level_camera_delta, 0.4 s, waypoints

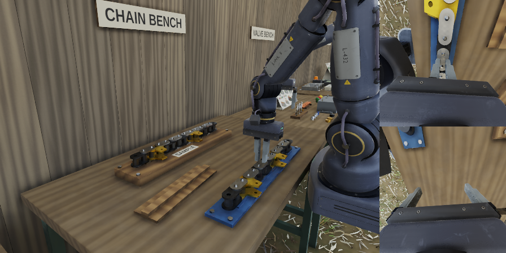R 416 236 1132, 0 100 0, -79 0 61, 110. L 219 320 719, 0 100 0, -80 0 60, 12. Base. Camera 397, -1 28 96, 100 2 0

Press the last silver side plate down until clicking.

R501499499500500500500 L500437499500500500540 B500500500
